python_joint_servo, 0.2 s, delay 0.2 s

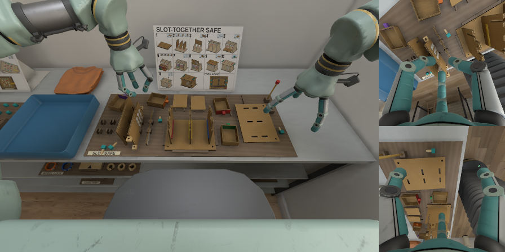R joints 98 65 -86 116 -124 121 41, 421 -336 198, 0 0 -100, -86 51 0, 142, tips 0 -82 147, 71 41 147, -71 41 147. L joints 104 37 -95 99 -114 111 -64, 505 179 214, 0 -2 -100, 1 -100 2, 30, tips 0 23 146, 20 -11 147, -20 -12 146. Torso joints 379. Base. Head 0 54. Camera 99 -1 563, 58 0 -82, 0 -100 0
right.servo_j([1.717, 1.126, -1.509, 2.019, -2.161, 2.118, 0.713])
right.gripper.move(0.142)
right.move_thumb(0.000, -0.082, 0.147)
right.move_index(0.071, 0.041, 0.147)
right.move_middle(-0.071, 0.041, 0.147)
left.servo_j([1.816, 0.651, -1.653, 1.723, -1.988, 1.932, -1.121])
left.gripper.move(0.030)
left.move_thumb(0.000, 0.023, 0.146)
left.move_index(0.020, -0.011, 0.147)
left.move_middle(-0.020, -0.012, 0.146)
torso.move(0.379)
base.move(0.000, 0.000, 0.000)
head.move(-0.001, 0.951)

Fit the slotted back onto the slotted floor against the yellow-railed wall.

right.servo_j([1.717, 1.125, -1.510, 2.017, -2.162, 2.118, 0.713])
left.servo_j([1.777, 0.784, -1.735, 1.652, -2.022, 1.865, -1.316])
left.move_middle(-0.019, -0.011, 0.146)
